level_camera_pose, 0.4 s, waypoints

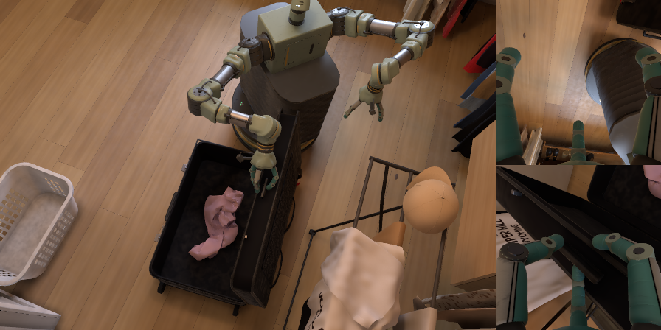R 78 1394 543, -8 76 -65, 40 62 68, 44, tips 0 -29 147, 25 15 146, -27 15 147. L 515 1391 894, 0 100 0, -91 0 -41, 142, tips 0 82 147, 71 -41 147, -71 -41 147. Camera 2157, 2 91 41, 100 -2 0
R520848386492576435540562568044t500500500i500500500m500500500 L629848474500600500409500459142t500500500i500500500m500500500

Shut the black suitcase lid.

R498853391486578440568552551042m503499500 L628848474500600500409500459142
